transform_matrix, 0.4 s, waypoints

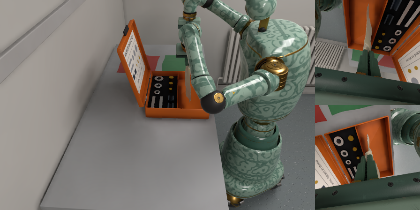R 455 -100 299, 0 0 -100, -100 -1 0, 2. L 452 114 283, 0 -46 -89, 100 0 0, 2. Base. Camera 473 1160 861, 10 -78 -62, -99 -10 -2
right matrix: 0.010 -1.000 0.001 0.455 -1.000 -0.010 0.002 -0.100 -0.002 -0.001 -1.000 0.299; gripper: 0.002
left matrix: -0.001 1.000 -0.003 0.452 0.887 -0.001 -0.462 0.114 -0.462 -0.003 -0.887 0.283; gripper: 0.002
base: 0.000 0.000 0.000

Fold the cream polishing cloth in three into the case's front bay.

right matrix: 0.011 -1.000 0.003 0.465 -1.000 -0.011 0.003 -0.100 -0.003 -0.003 -1.000 0.277; gripper: 0.000
left matrix: -0.002 1.000 -0.002 0.461 0.886 0.001 -0.463 0.115 -0.463 -0.002 -0.886 0.262; gripper: 0.000
